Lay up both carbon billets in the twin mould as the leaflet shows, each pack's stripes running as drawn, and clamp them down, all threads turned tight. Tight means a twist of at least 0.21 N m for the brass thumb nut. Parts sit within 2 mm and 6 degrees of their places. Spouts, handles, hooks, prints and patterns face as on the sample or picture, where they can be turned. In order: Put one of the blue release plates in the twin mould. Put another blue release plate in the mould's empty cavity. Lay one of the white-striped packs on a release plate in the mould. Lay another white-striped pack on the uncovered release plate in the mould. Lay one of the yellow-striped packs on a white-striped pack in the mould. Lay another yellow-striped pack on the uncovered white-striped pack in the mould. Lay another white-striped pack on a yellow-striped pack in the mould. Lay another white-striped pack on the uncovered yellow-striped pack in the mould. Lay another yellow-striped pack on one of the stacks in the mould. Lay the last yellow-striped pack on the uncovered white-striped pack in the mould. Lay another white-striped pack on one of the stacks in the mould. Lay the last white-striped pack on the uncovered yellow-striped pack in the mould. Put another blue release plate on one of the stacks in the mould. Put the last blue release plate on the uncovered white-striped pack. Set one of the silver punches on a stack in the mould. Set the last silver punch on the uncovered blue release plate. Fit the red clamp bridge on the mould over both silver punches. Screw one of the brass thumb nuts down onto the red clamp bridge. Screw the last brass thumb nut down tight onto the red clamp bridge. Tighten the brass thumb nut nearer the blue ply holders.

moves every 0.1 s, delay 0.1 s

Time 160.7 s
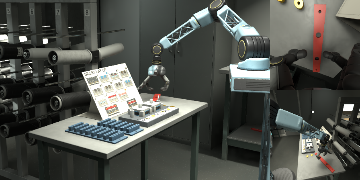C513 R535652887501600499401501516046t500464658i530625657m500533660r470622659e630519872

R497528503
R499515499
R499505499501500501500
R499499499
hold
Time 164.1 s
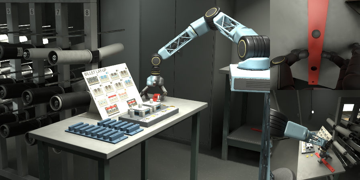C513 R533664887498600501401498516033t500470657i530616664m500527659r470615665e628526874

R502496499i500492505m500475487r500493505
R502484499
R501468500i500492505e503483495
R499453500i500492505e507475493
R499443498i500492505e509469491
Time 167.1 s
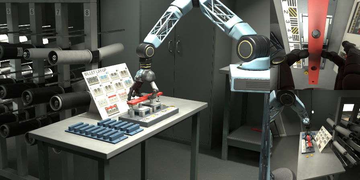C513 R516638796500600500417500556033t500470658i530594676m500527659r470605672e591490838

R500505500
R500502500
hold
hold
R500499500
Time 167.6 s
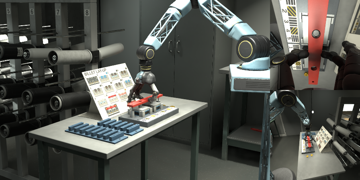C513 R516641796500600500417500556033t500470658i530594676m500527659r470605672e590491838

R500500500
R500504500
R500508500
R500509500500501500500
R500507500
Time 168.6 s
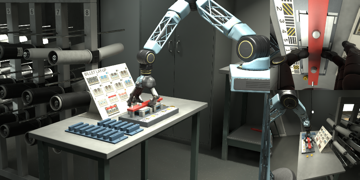C513 R516647796499600500417500556033t500470658i530594676m500527659r470605672e587495838

hold
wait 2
R500501500t500508497m500487495r500501499
Rt500500501m500499500r500501500
Rt500499500m500500501
Rm500499500r500502499
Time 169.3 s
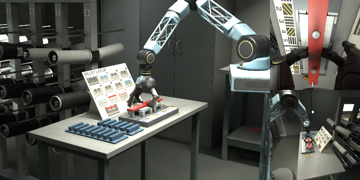C513 R516647796499600500417500556036t500469658i530594676m500528660r470604673e587495838

Rt500499500m500500499r500501500
Ri500502499m500501500r500501500
Rt500495500i500504498m500505499r500502499
Rt500495500i500516492m500505500r500509493
Ri500517491
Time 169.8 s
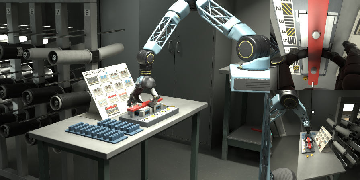C513 R516647796499600500417500556044t500465658i530601674m500532660r470608670e586495838

Rt500499500i500516490m500501500r500514489
Ri500512491r500513490
Ri500511491
Ri500508493r500505496
Ri500505496r500505496
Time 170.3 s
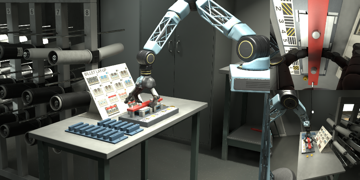C513 R516647796499600500417500556046t500464658i530622659m500534660r470620661e586495838

Ri500503498r500504496
R501492501500501500500
R503479503r500504496
R509469514500504500500i500501499e525479503
R519467530500510500500e537477508
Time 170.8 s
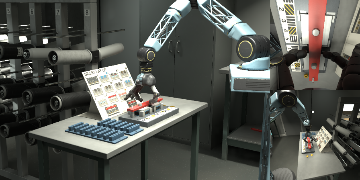C513 R517640798499600500419499558046t500464658i530623658m500534660r470621660e592490838

R527477547500514499500e543479512
R533491555500517499500e542486514
R535502559500518499500e539492516
R536506560500519500500e537496516
R535512557500518500500e531501516
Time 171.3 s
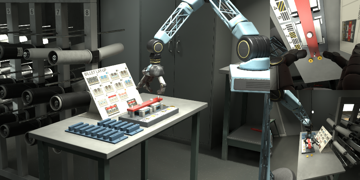C513 R534635827500600500440500580046t500464658i530623658m500534660r470621660e613483845

R531522551500516500500e521509516
R523534540500512499500e506517516
R514544525500507499500e492525516
R506544512501503500500e484525512
R502536503r500505496e482521507
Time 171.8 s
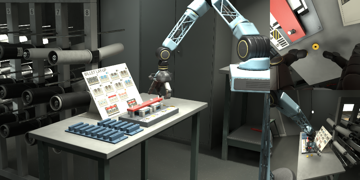C513 R544653845500600499456501590046t500464658i530623658m500534660r470621660e616493854

R500522500e486513503
R500510499r500502498
hold
R500499499
hold
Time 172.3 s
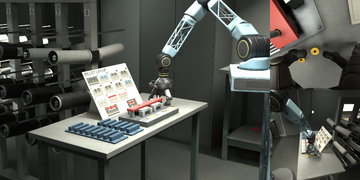C513 R545659845500600500456500590046t500464658i530623658m500534660r470624657e613496855

hold
R500504501m500499500
R500508501t500504500m500495500
R500510501t500507500m500492500
R500511500t500510500m500490500
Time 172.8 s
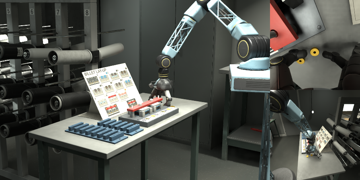C513 R544662845500600500456500590039t500467658i530623658m500529660r470624657e611498856

R500509500t500511500m500489500
R500507500t500501499i500501499m500498499
R500503500500501500500t500504498i500499501m500492496r500495504
Rt500509495i500495504m500483491r500493506
Rt500513494i500492507m500478488r500492506
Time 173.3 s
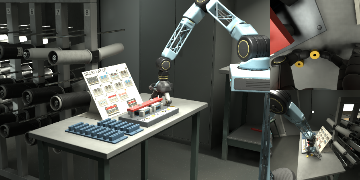C513 R544664845500600500457500590024t500474656i530622660m500522658r470621660e610499856

Ri500491507m500480489r500492506
R501499500t500515494m500477489r500492506
R501488499i500492506r500492506e509495501
R501475498i500492506r500492506e516487499
R500459499i500492505m500477487r500492505e523477494
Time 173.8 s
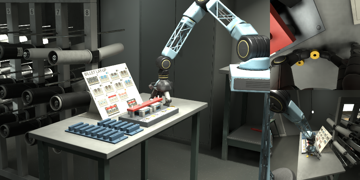C513 R545657845500600500457500590023t500475657i530612667m500522659r470611668e612496855

R498449497499498499500i500492505m500476487r500492505e525471490
R493447488499492499500i500492505r500492505e521471487
R486452477500486500500i500492505r500492505e512476487
R477466463500478500500r500492504e496488489
R469481452499471499500e481500492
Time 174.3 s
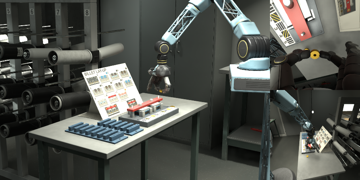C513 R539635836500600501440499580023t500475657i530601674m500522659r470600674e620483848

R465493445499466499500e471510495
R465497444499465500500r500497501e466514495
R465499443500465500500e463516494
R464499443500466500500e462518493
R464500443499466500500e461520491
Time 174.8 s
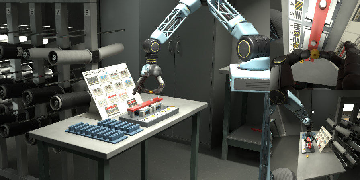C513 R521633806500600501404500529023t500475657i530600675m500522659r470595676e601490845

R465499444499465500500e461520489
R465499444500465500500e460521486
R465500444500466500500e459522484
R468502447499468500500e461523483
R471505453499471501500e465523483
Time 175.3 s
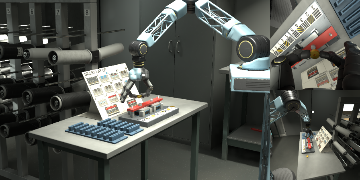C513 R501633775501600500408501462023t500475657i530600675m500522659r470595676e580501837

R479510466500479501500e473520486
R487513479500488501500
R495509491500495500500
hold
hold
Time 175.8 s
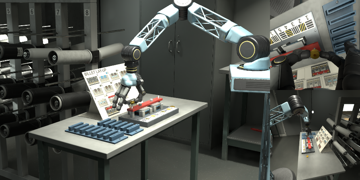C513 R496637767501600501415501447023t500475657i530600675m500522659r470595676e571508832

R501499500499500501500
hold
R500501501
R500503502
R501505502499501501500
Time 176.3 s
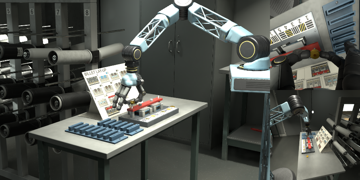C513 R496638767500600500415500447023t500475657i530600675m500522659r470595676e571509833

R501505501
R501505501
R500505500
R500505500
R500504500
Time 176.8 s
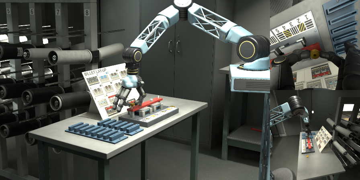C513 R496641767499600499415499448023t500475657i530600675m500522659r470595676e571510833

R500504500
R500505500
R500504500
R500502500
hold
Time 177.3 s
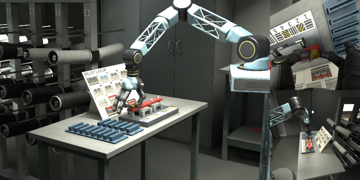C513 R496643767499600499415499448023t500475657i530600675m500522659r470595676e570511833

hold
R500500500500507500500t500509496m500483492e499501500
R500500500500515500500t500502499m500495498
R499500501500519500500t500499500m500499500
R499500501500519500500m500499500
R499500501500519500500m500500499e499496496
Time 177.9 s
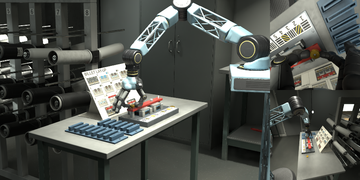C513 R496643767499600499406499467026t500474657i530600675m500523660r470595676e570508831

R499500501500518499500t500499500m500501500
R494500499500511499500t500498500m500502500
R490500495500504500500m500502500
R489500484t500499499
R493500475e488503487
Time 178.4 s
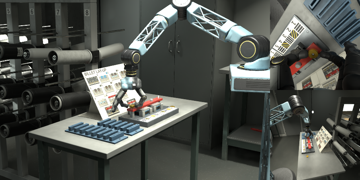C513 R494643766500600499401500487035t500467658i530600675m500525660r470595676e567508828

R512500482t500506498e499495495
R532500500t500506498e513487507
R525499518t500503500i500510494r500512494e517490513
R503500526t500501501i500514491m500501500r500520489e512501515
R495502532i500514491r500519489e512504516
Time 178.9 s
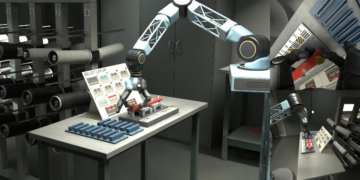C513 R500643764499600499401499486037t500472657i530608670m500532661r470605671e570505830

R499501536i500511492m500494499r500512492e514502517
R486500521m500491498e501509507
R467499500m500493498e486515495
R475501481i500504496m500499499r500504496e482510487
R498500474i500505496m500501500r500506495e488499485
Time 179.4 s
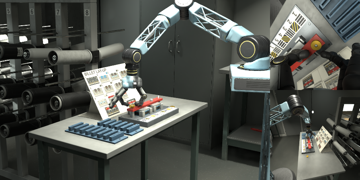C513 R491643773500600499401500487030t500471657i530618662m500525660r470617663e569510832

R505498467i500505496e488497484
R500499463e486498482
R513501476t500507498e497491490
R533501499t500507498e512485503
R525499519t500502499r500501499e517490513
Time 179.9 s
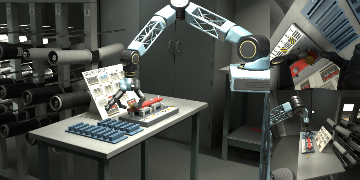C513 R499643761499600499401499487032t500471658i530623658m500526660r470623658e568506827

R502499527i500501499e513501516
R494502533e512504517
R499502536m500494499e513503517
R486500521m500491498e501509507
R467499500t500499501e486515494
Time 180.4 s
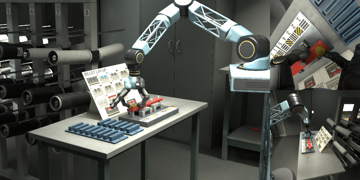C513 R499643774499600499401499487033t500472657i530624657m500528661r470624657e573507834

R475501481m500499500e482510486
R498500473m500501500e488499486
R506498467t500501500r500501500e489496484
R501499463e487497482
R513501477t500508497e497492491
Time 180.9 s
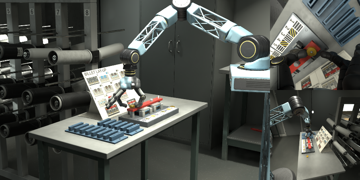C513 R494643764500600499401499487038t500465660i530624657m500526660r470625656e566509827

R532501500t500507497e512485504
R525499519t500502499r500502498e517490513
R503499526r500502498e513500516
R495501532t500499501e512503516
R499501536m500494498e513503517
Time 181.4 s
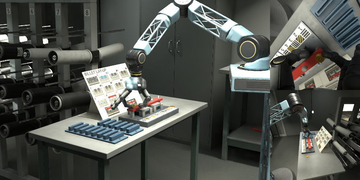C513 R499643766499600499401499486037t500472657i530624657m500533662r470623659e572506831

R486500522m500491498r500503497e501510508
R467500500m500493498e486515494
R475501481m500499500e482510486
R498500473e488499485
R505498467e489496484
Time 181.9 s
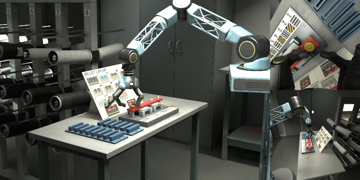C513 R492643771500600499401500487033t500469659i530624657m500525660r470623659e569509831

R500499463t500504498e487497482
R513500477t500507497e498491491
R534500498t500508497e512485504
R531499507t500503499
R513500503t500500501
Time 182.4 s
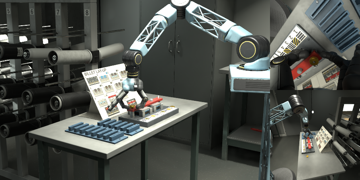C513 R502643761499600499401499487031t500472657i530624657m500526660r470622659e569505828

Rt500499501
hold
hold
hold
R493500512
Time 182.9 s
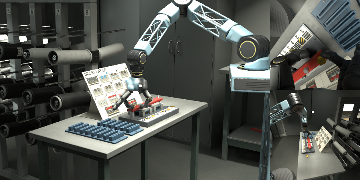C513 R503643762499600499401499487031t500472658i530624657m500526660r470622659e570505828

R489499525
R493500534e512504517
R500501536e514503518
R486500520m500491498e501509507
R467499500m500495498e486514494
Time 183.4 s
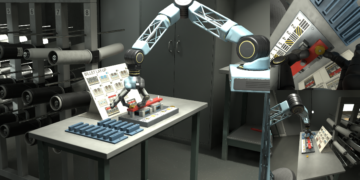C513 R499643774500600499401499486034t500472658i530624657m500528661r470622659e573507834

R476501482m500499500e483509487
R498501474e488499486
R506499467e489497484
R501499463e487497482
R513501476t500508497e498491491
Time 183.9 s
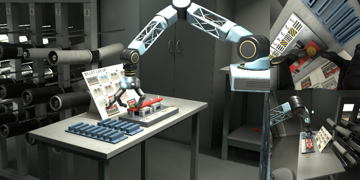C513 R494643764500600499401499486038t500465660i530624657m500526660r470622659e566509827

R532500499t500508497e512485504
R525499519t500503499e517490513
R503500527t500500501e513499515
R495502533t500499500e512504517
R500502535t500499500m500494498
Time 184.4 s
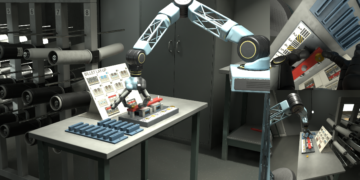C513 R499643766499600499401499486037t500472658i530625657m500532662r470622659e572506831

R487500521m500492497
R467500500e486515494
R475501481m500499500e482511487
R498500473e488500486
R506498467m500501501e489496484
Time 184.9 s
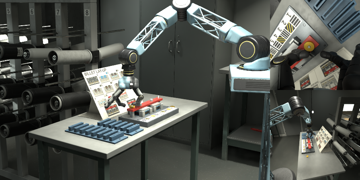C513 R491643771500600499401500487033t500470658i530625657m500526660r470622659e569509831

R501499463e487497482
R513500477t500507498e498491491
R532500500t500507498e512485504
R525499519t500503499e517490513
R503500527t500501500e512500515
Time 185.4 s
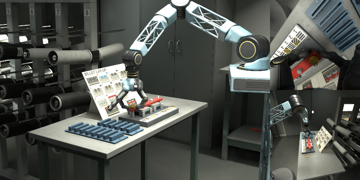C513 R501643762499600499401499486032t500472658i530624657m500527660r470622659e570505829

R495502532t500499500m500498499e512504517
R499502535t500499500m500493497
R486500521m500491497
R467499500e486515494
R477501482m500499500e483510488
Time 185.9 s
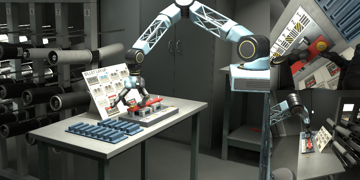C513 R496643775499600499401499487031t500471658i530625657m500526660r470622659e571509833

R501501475e490499488
R509498469m500501501e491495486
R502499465t500503499
R510500477
R525500498t500505499
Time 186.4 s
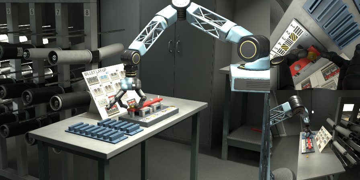C513 R494643761499600499401499486034t500469658i530625657m500526660r470622659e566507826

R519499516t500502500e514494513
R501500525
R495502531t500499500
R500501533
R489500519m500495498e502508508
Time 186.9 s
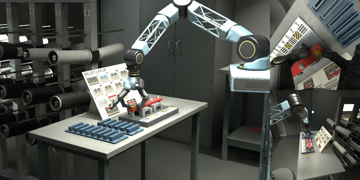C513 R498643771499600499401499486035t500472658i530625657m500530661r470622659e572506832

R474500501e489515498
R481501485m500499500
R500499476
R506498469
R501499466t500503499e488498484
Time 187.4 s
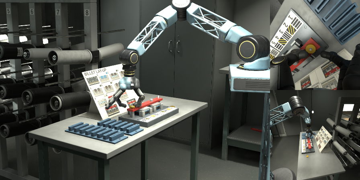C513 R494643768500600499401500487035t500468659i530625657m500526660r470622659e568508829

R510500479t500505499e497495493
R526500497t500505499e509489503
R525499504t500502500
hold
Rt500499500
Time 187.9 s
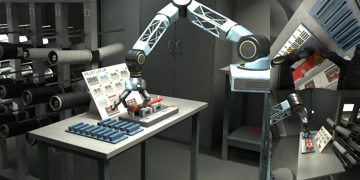C513 R502643762499600499401499487031t500472658i530625657m500526660r470622659e569505828

hold
R500499502
R495500512
R491501523
R495500531e511504516
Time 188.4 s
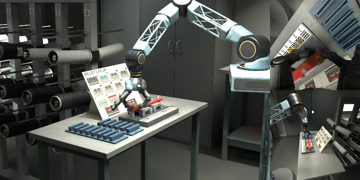C513 R500643764499600499401499486034t500471658i530625657m500528661r470622659e570505829

R499501533e513504517
R489500520m500494498e503508508
R475500501e490512497
R482500484m500500499
R501500478
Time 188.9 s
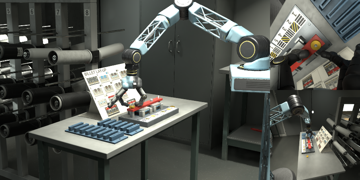C513 R492643773500600499401499487032t500471658i530625657m500526660r470622659e569509831

R512499483m500501500
R509500490t500503499
R504500498
hold
hold
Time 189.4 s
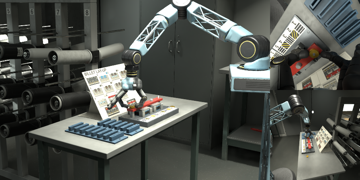C513 R496643767499600499401499487032t500471658i530625657m500527660r470622659e569507829

hold
R503489503t500498500m500502500
R507477508500502500500t500494500m500506500e515485506
R519474521500507500500t500494500m500506500e527478513
R532480535500511500500t500495500e538474519
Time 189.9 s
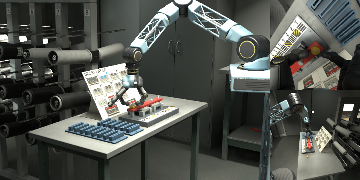C513 R500636771499600499400499491041t500467658i530625657m500531660r470623659e575501832

R540489545500513500500e543475522
R543497548500514499500e543480522
R543503549500515499500e542483520
R544504549500515499500e542484517
R545503549500514499500e543485516
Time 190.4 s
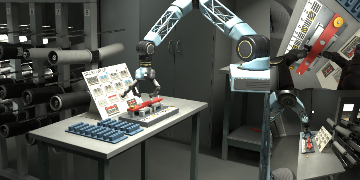C513 R519634794499600499401499514045t500465658i530625657m500533660r470623659e598490843

R544503549500514499500e543486514
R543503549500514499500e542487512
R543503548500515499500e542488510
R543504548501515499500e541491509
R543507547501514499500e538494509
